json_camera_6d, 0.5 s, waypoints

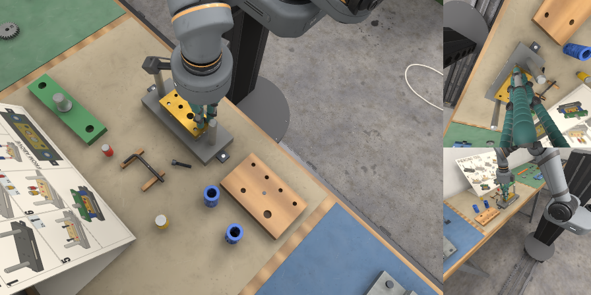R -39 -63 692, -4 39 92, 53 79 -31, 12. Base. Camera 1564, 5 -39 -92
{"arm": {"position": [-0.039, -0.063, 0.692], "rotation": [0.850, -0.473, 0.232, 0.525, 0.792, -0.310], "gripper": 0.012}, "base": [0.000, 0.000, 0.000]}

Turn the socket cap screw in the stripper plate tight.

{"arm": {"position": [-0.040, -0.064, 0.691], "rotation": [0.852, -0.468, 0.236, 0.522, 0.797, -0.305], "gripper": 0.027}, "base": [0.000, 0.000, 0.000]}
